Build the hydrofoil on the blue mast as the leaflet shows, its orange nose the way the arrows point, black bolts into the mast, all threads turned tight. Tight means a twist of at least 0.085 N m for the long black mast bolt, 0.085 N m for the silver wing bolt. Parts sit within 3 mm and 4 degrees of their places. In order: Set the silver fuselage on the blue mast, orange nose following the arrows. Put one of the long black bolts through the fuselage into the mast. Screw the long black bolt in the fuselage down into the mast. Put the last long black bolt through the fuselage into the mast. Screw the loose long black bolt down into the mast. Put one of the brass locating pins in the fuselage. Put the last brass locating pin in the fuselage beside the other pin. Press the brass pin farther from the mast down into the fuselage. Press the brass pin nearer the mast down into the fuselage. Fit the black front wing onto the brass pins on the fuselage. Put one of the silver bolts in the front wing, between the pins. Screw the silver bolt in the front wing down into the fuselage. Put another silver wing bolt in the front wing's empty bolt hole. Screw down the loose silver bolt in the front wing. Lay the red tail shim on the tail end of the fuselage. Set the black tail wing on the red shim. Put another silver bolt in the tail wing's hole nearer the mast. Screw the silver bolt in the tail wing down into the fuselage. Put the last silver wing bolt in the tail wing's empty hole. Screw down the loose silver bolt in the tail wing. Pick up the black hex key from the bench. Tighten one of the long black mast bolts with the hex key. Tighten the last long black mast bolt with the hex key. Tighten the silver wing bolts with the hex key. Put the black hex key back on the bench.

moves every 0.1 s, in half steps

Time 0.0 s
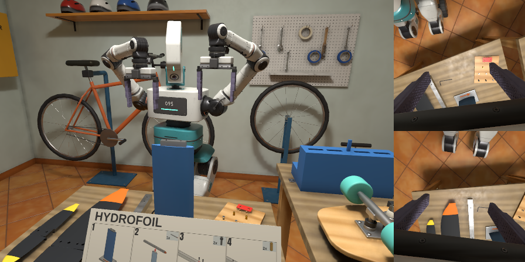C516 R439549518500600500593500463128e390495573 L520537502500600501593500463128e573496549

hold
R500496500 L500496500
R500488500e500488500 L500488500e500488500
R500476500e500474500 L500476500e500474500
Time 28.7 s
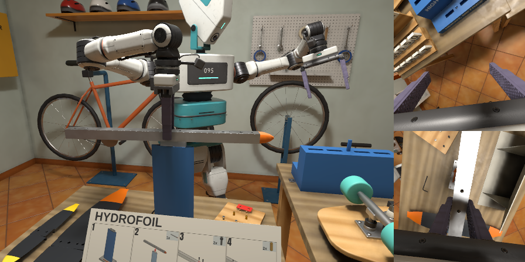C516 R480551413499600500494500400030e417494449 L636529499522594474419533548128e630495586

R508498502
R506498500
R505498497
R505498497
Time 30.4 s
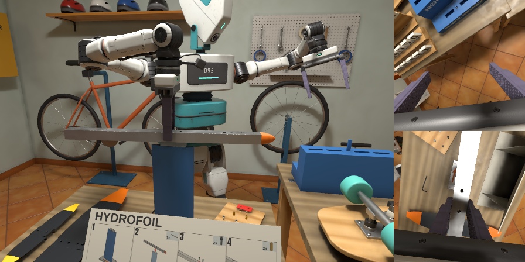C516 R481551411498600500494500400030e418494449 L636529499522594474419533548128e630495586

R496498501
R497498503
R497498503
R496498505
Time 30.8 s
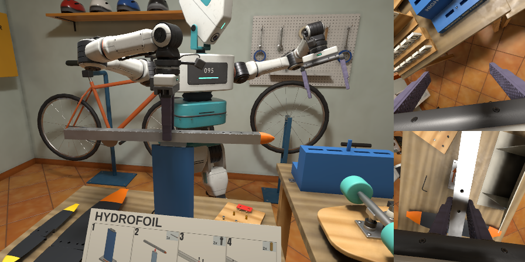C516 R480551411498600500494500400030e417494449 L636529499522594474419533548128e630495586

hold
hold
R499498504
R500498506
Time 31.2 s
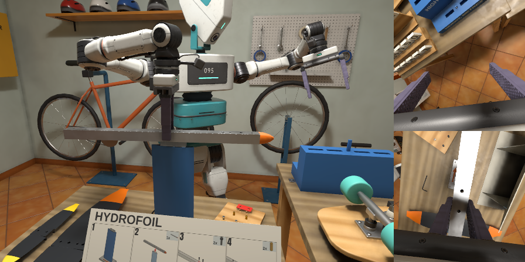C516 R480551412498600500494500400030e417494449 L636529499522594474419533548128e630495586

hold
R501498504
R501498504
R503498505
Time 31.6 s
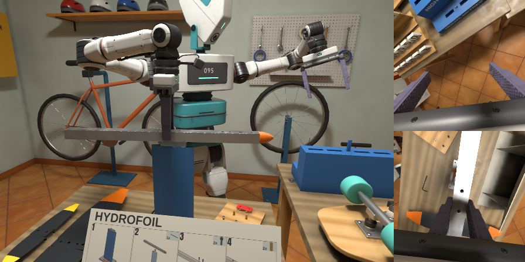C516 R480551412499600499494499400030e416494449 L636529499522594474419533548128e630495586

R503496505
R505498505
hold
R505496504
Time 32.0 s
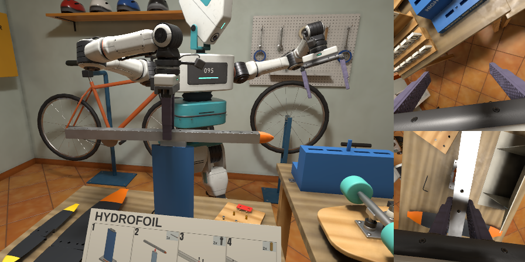C516 R480551413498600500494499400030e417494449 L636529499522594474419533548128e630495586

R506498502
R506498500
R504496499
hold
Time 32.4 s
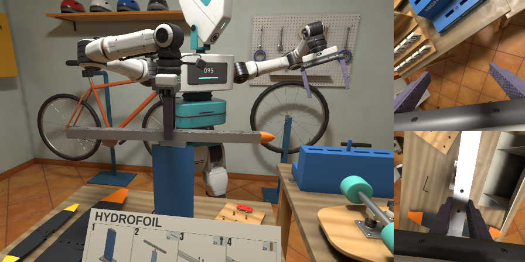C516 R481551413498600500494500400030e417494449 L636529499522594474419533548128e630495586

R502496499
R503498497
R503498497
hold
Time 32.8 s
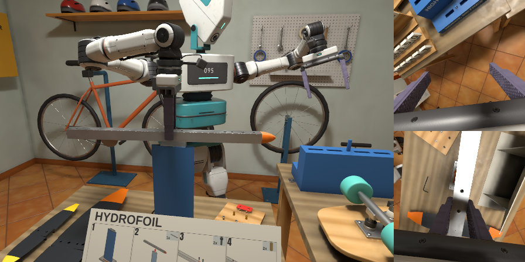C516 R482551413498600500494500400030e418494449 L636529499522594474419533548128e630495586

R503498497
hold
R501498498
R499498498
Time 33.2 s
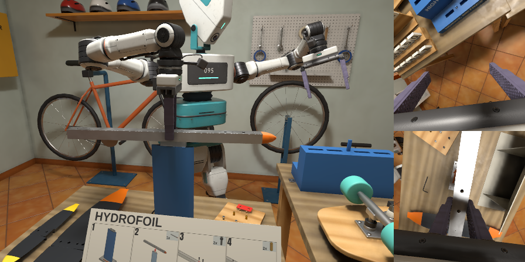C516 R482551412498600500494500400030e418494449 L636529499522594474419533548128e630495586

R501498496
R499498496
hold
R497498495
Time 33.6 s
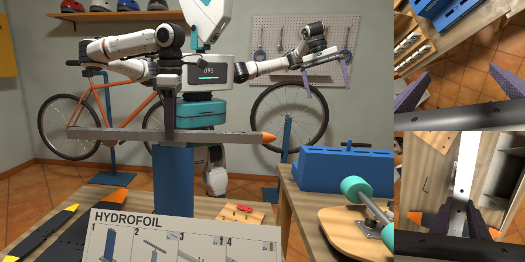C516 R482551412498600500494500400030e418494449 L636529499522594474419533548128e630495586

hold
R497500497
R497498497
hold
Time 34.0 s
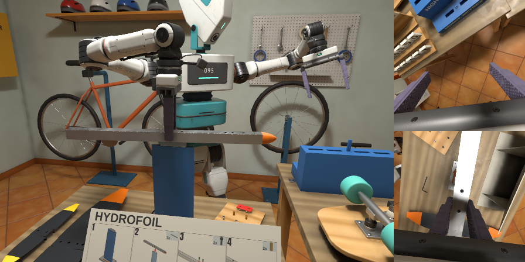C516 R482551411498600500494500400030e418494449 L636529500522594474419533548128e630495586

R496498499
R496498499
R494498498
R494498500
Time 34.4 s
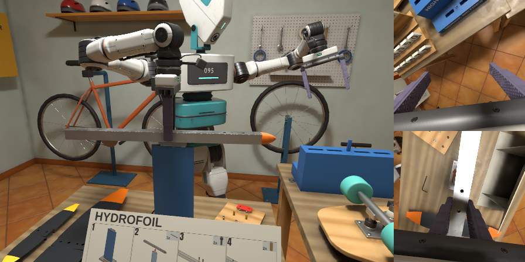C516 R481551411498600500494500400030e418494449 L636529499522594474419533548128e630495586

hold
R497500503
hold
R495498503
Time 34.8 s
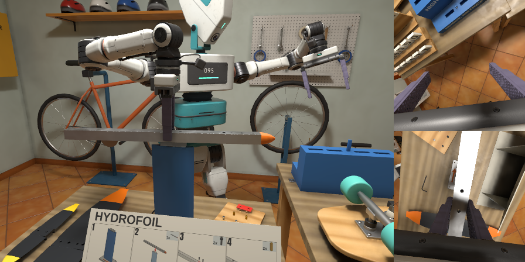C516 R481551411498600500494500400030e418494449 L636529499522594474419533548128e630495586

R495498505
hold
R497498503
R499498504
hold
R501496504
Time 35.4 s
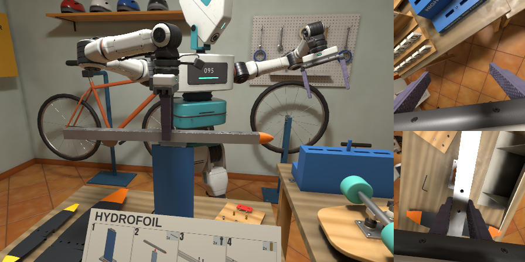C516 R480551412498600500494500400030e417494449 L636529499522594474419533548128e630495586

R500496506
hold
R501498504
R501498504
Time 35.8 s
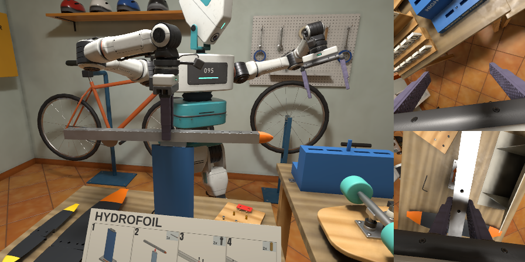C516 R480551412499600499494499400030e416494449 L636529499522594474419533548128e630495586

R503498505
hold
R503498505
R505498505
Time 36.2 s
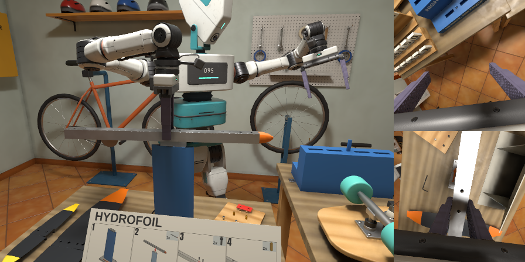C516 R480551413498600499494499400030e416494449 L636529499522594474419533548128e630495586

R505498504
hold
R504498501
hold
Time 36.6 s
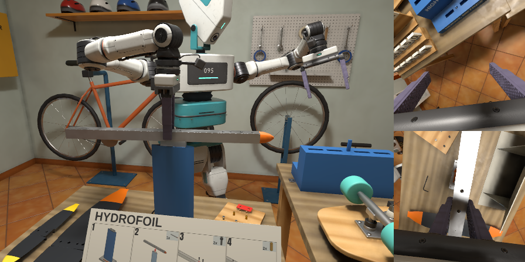C516 R481551413498600500494500400030e417494449 L636529499522594474419533548128e630495586

R504498501
R506496500
hold
R504498499
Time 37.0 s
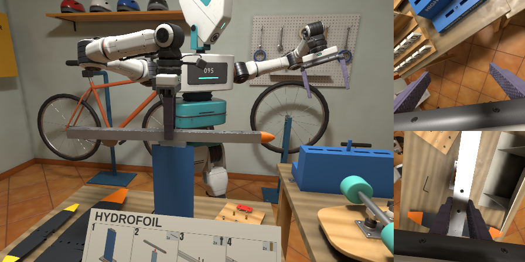C516 R481551413498600500494500400030e417494449 L636529499522594474419533548128e630495586

R502498499
hold
R501498496
R503498497
R503498497
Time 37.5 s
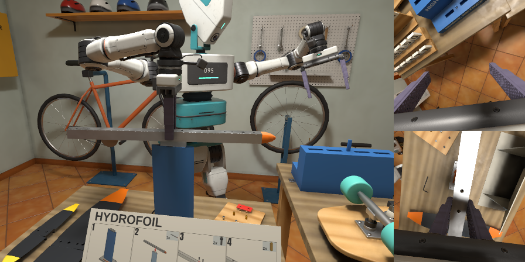C516 R482551413498600500494500400030e418494449 L636529499522594474419533548128e630495586

R501498496
R501498496
R501498496
R501498496
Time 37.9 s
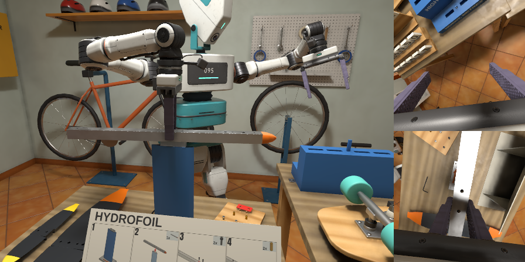C516 R482551412498600500494500400030e418494449 L636529499522594474419533548128e630495586

hold
R499498496
hold
R499498496
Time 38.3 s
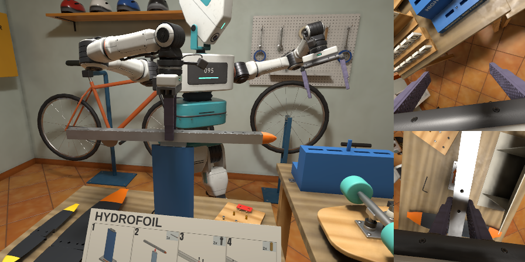C516 R482551412498600500494500400030e419494448 L636529499522594474419533548128e630495586

R497498497
hold
R496498499
R494498498
